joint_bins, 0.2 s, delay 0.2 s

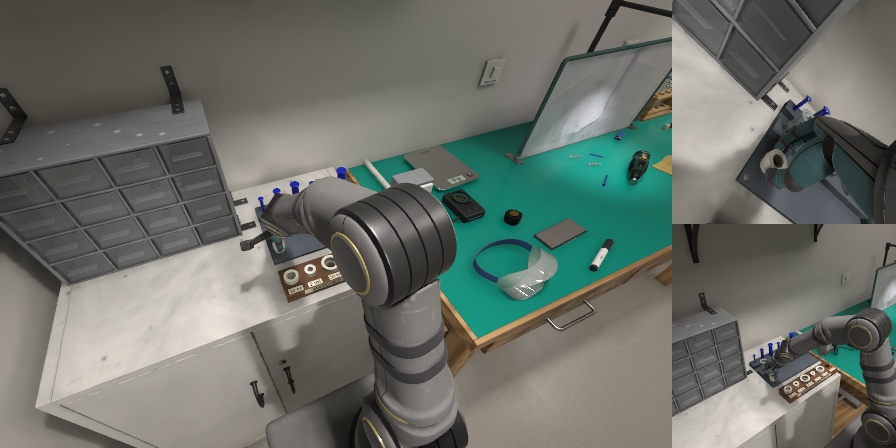R joints -5 14 4 117 -36 16 45, 517 53 30, 0 -1 -100, 100 -9 0, 23, tips 13 21 104, 20 56 106, 6 57 105. Torso joints 537. Base. Head -24 46. Camera 13 126 603, 63 -28 -72, -41 -91 0

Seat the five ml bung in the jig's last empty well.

166 111 141 139 192 129 47 24 128 129 128 128 128 128 128 127 128 128 128 128 128 128 128
